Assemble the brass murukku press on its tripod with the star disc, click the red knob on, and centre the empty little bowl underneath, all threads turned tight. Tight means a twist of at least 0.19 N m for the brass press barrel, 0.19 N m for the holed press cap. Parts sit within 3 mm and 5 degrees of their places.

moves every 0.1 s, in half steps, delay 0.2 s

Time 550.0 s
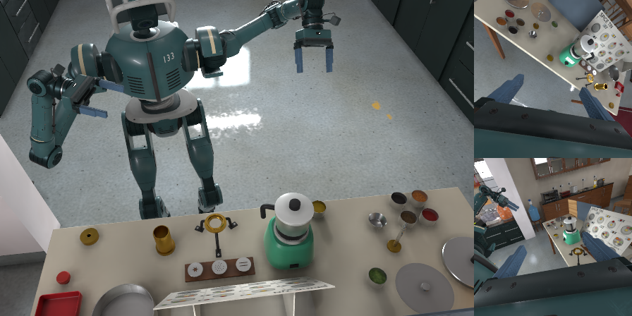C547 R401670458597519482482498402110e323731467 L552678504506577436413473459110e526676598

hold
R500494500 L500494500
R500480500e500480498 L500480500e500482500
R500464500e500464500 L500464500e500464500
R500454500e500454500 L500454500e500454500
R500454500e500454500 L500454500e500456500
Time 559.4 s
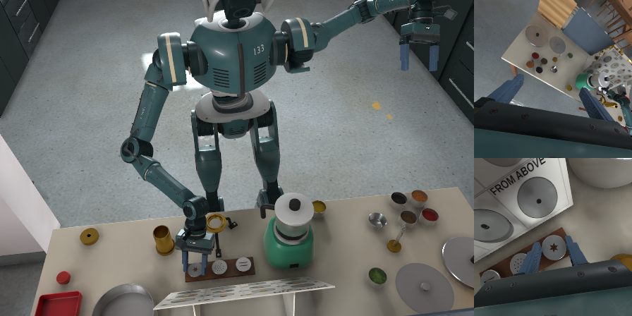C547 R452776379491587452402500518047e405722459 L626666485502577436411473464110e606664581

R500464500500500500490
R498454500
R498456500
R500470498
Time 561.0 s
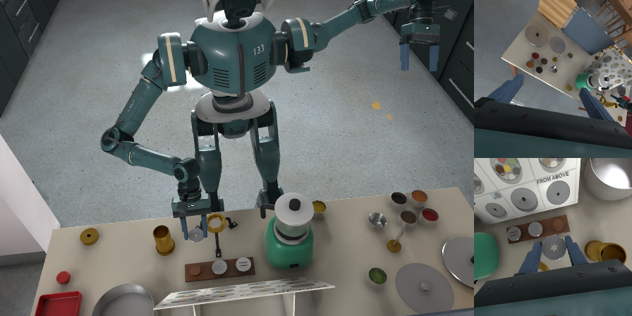C547 R456751397507588454401500484047e389714462 L626666485502577436411473464110e606664581

R527512579498466498500
R524516568498470498500
R519514552498476498500
R511510529
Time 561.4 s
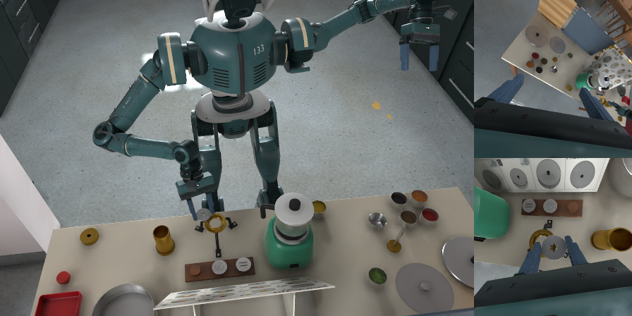C547 R461750414520588457409500459047e383713468 L626666485502577436411473464110e606664581

R503504510500496500500
hold
R500500500
hold
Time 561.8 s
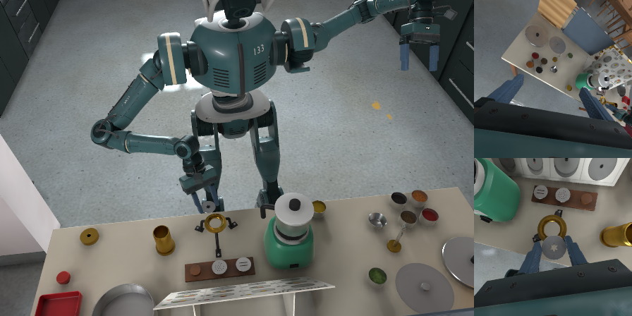C547 R464752421525587458414501449047e380713471 L626666485502577436411473464110e606664581

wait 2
R512506481
R523514462
R526518458
R521518464
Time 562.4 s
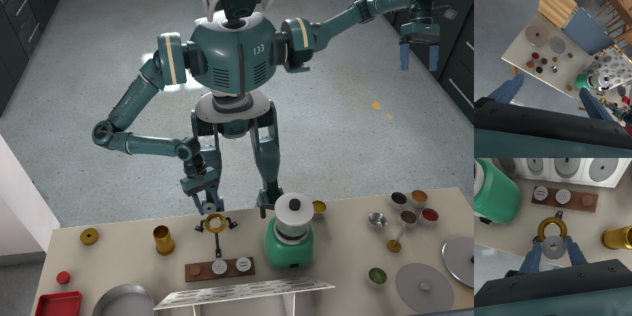C547 R465753419525587458414501449047e382714470 L625665486502577436411473464110e606664581

R514518479
R507518491
hold
R500504500
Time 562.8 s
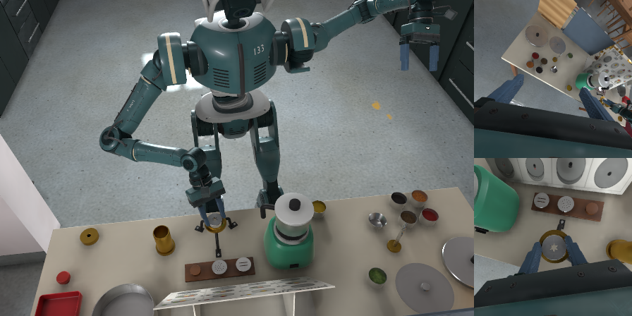C547 R469757412525587458414500449047e388717467 L626666485502577436411473464110e606664581

hold
hold
R500502500500500500511
hold
hold
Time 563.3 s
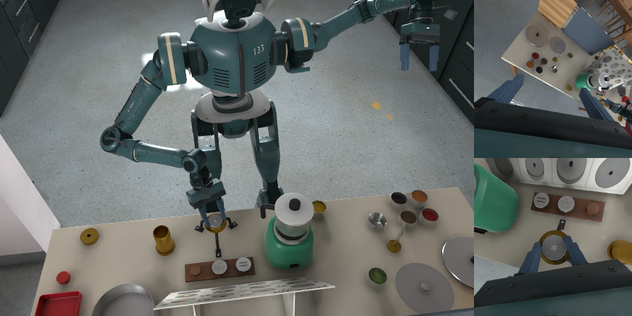C547 R469758412525587458414500449047e388718467 L626666485502577436411473464110e606664581

hold
hold
hold
R490474497500498500527
R480454496500492504500
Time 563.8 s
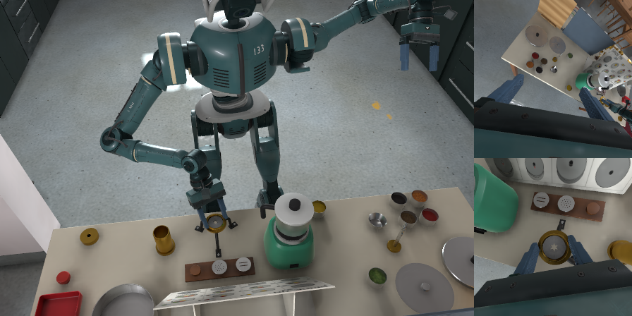C547 R469758412525587458414500449058e388718467 L626666485502577436411473464110e606664581

R468458493496466520500
R459474492495438536500
R451488490494422540500
R449494489497418538500
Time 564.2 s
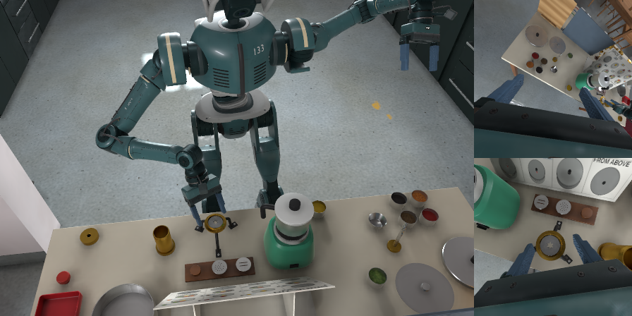C547 R466751411524588460420495440081e385713465 L626666486502577436411473464110e606664581

R449494491497418536500
R449494491499418536500
R449494489499416532500
R449494489501414530500
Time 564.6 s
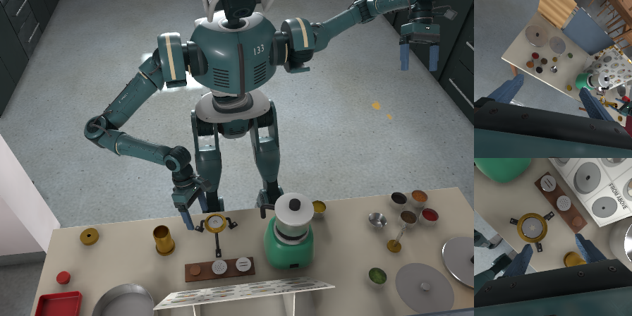C547 R455749409518594470471476407085e380703463 L626666485502577436411473464110e606664581

R449494489502414528500
R449494489504414524500
R449498487506414523500
R449504487508412521500
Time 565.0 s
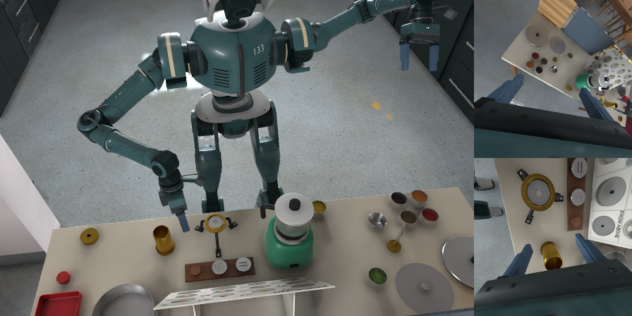C547 R443748407511597481536478409085e377696463 L626666485502577436411473464110e606664581

R451512488508412519500
R455518486509414515500
R463522489509426511500
R473520492509440509500
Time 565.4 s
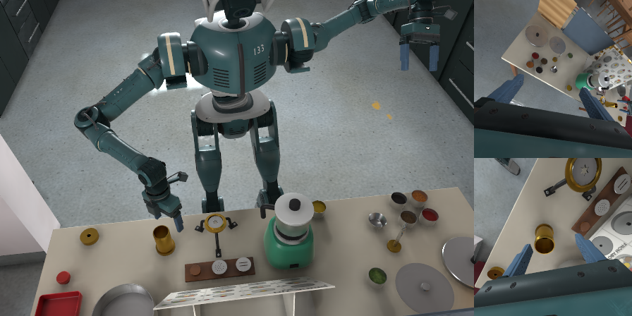C547 R432748405505600492586492449085e377693462 L626666485502577436411473464110e606664581

R484512495506464505500
hold
hold
hold
